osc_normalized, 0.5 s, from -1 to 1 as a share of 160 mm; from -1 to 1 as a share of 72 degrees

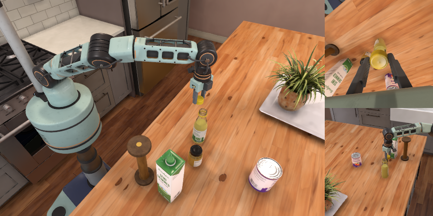R 350 -652 248, 0 0 -100, 99 -16 0, 40. Camera -242 -965 858, 53 47 -71, 65 -76 -2

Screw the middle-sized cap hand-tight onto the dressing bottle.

[-0.028, -0.182, -0.135, 0.000, 0.000, 0.000, 0.99]
